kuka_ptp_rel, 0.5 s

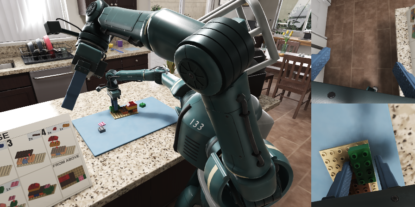R joints 74 81 -78 66 -91 86 -37, 402 -627 55, 0 1 -100, 38 -93 -1, 40. L joints 156 5 -119 79 -61 104 -117, 433 97 451, 39 49 -78, 28 -87 -41, 110. Torso joints 438. Base. Camera 300 500 646, -13 -88 -46, -99 14 1

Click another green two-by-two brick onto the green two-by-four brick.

R: PTP_REL {A1 3.48, A2 2.22, A3 2.61, A4 1.92, A5 -1.47, A6 6.00, A7 -2.02}
L: PTP_REL {A1 0.04, A2 0.03, A3 0.01, A4 0.08, A5 0.01, A6 -0.01, A7 0.05}
